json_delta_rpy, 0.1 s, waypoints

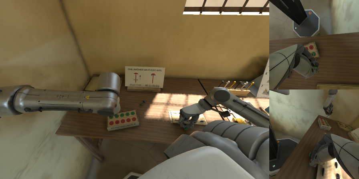R 184 -436 848, -22 20 -95, 67 74 0, 0, tips 19 44 122, 20 56 124, 7 48 69, -11 46 62. L 491 -126 945, 79 -10 -61, 61 -6 79, 2, tips 16 -38 134, 26 -55 135, 7 -56 135, -12 -47 60. Base. Head -34 43. Camera 121 -50 1388, 60 -41 -68, -57 -82 0

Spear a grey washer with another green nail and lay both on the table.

{"right": {"position": {"x": 0.8, "y": -0.5, "z": -0.2}, "rotation": {"roll": 0.0, "pitch": -0.3, "yaw": -0.9}, "grip": 0.01, "thumb": {"thumb_x": 0.0, "thumb_y": 5.9, "thumb_z": -2.8}, "index": {"index_x": 0.9, "index_y": -3.6, "index_z": -1.8}, "middle": {"middle_x": 0.0, "middle_y": 0.1, "middle_z": 0.0}, "ring": {"ring_x": 0.0, "ring_y": -0.8, "ring_z": 0.4}}, "left": {"position": {"x": -19.6, "y": 3.3, "z": -12.2}, "rotation": {"roll": -2.0, "pitch": -19.7, "yaw": -2.0}, "grip": 0.00, "thumb": {"thumb_x": -7.0, "thumb_y": -19.9, "thumb_z": -7.9}, "index": {"index_x": -2.2, "index_y": 8.4, "index_z": -3.0}, "middle": {"middle_x": -0.8, "middle_y": 8.8, "middle_z": -4.8}, "ring": {"ring_x": 0.0, "ring_y": -0.1, "ring_z": 0.0}}, "base": {"forward": 0.0, "left": 0.1, "turn_left": 0.0}, "head": {"pan": 0.4, "tilt": 0.0}}
